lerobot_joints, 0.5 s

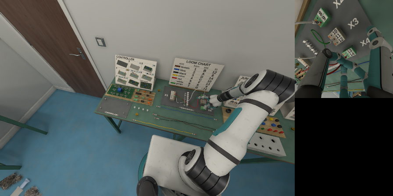R joints 26 53 92 29 38 134, 609 -187 927, 14 26 -96, -99 7 -13, 1, tips 0 -8 132, 89 -29 145, 5 4 130, -6 9 135, -90 -29 144. Torso joints 827. Base. Camera 11 203 1761, 53 14 -83, 25 -97 0
{"j1.pos": 26.2, "j2.pos": 52.8, "j3.pos": 92.0, "j4.pos": 28.7, "j5.pos": 37.8, "j6.pos": 133.7, "grip.pos": 0, "thumb_x.pos": 0.0, "thumb_y.pos": -7.9, "thumb_z.pos": 132.5, "index_x.pos": 89.4, "index_y.pos": -29.2, "index_z.pos": 144.6, "middle_x.pos": 4.6, "middle_y.pos": 3.7, "middle_z.pos": 129.9, "ring_x.pos": -6.2, "ring_y.pos": 9.1, "ring_z.pos": 134.6, "little_x.pos": -90.3, "little_y.pos": -29.1, "little_z.pos": 144.5, "t1.pos": 826.8, "forward.pos": 0.0, "left.pos": 0.0, "turn_left.pos": 0.0}

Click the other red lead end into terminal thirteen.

{"j1.pos": 26.2, "j2.pos": 54.1, "j3.pos": 91.2, "j4.pos": 30.8, "j5.pos": 37.1, "j6.pos": 134.6, "grip.pos": 0, "thumb_x.pos": 0.0, "thumb_y.pos": 0.9, "thumb_z.pos": 124.6, "index_x.pos": 88.5, "index_y.pos": -29.2, "index_z.pos": 144.7, "middle_x.pos": -0.2, "middle_y.pos": 0.8, "middle_z.pos": 126.0, "ring_x.pos": 0.7, "ring_y.pos": -1.0, "ring_z.pos": 125.4, "little_x.pos": -88.6, "little_y.pos": -28.5, "little_z.pos": 145.1, "t1.pos": 826.8, "forward.pos": -0.1, "left.pos": -0.2, "turn_left.pos": 0.0}
